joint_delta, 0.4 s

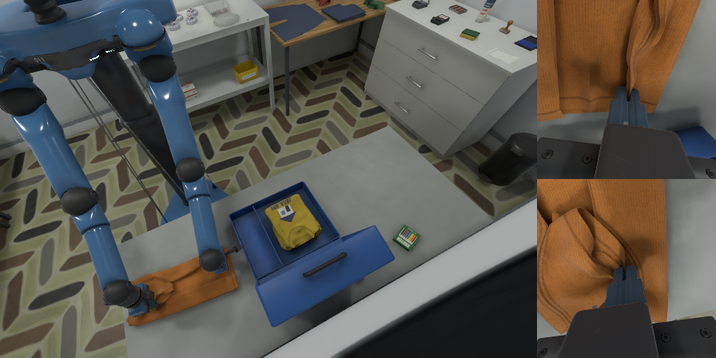R joints -12 48 26 -1 -71 -78, 668 -96 813, 5 0 -100, 100 0 5, 2. L joints -2 42 35 1 -93 -88, 588 198 806, -28 0 -96, -96 -1 28, 3. Torso joints 712. Base. Camera 938 368 1823, -54 11 -83, 30 95 -8

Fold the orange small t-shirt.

R501509484500512499498 L501495513503498499497
